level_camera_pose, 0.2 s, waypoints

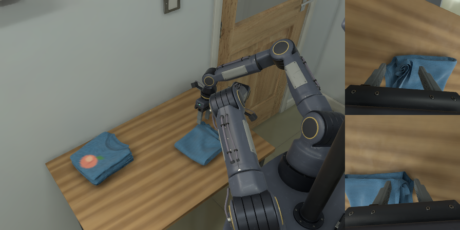R 118 1059 1077, -13 98 -14, 67 19 72, 50. L 212 1042 962, -15 98 -12, -67 -19 -72, 72. Base. Camera 1105, -2 69 72, 100 2 0
R529765519487598486567519572050 L553760491485598488433481428072 B500500500

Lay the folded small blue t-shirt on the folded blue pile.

R530766519 L553763491
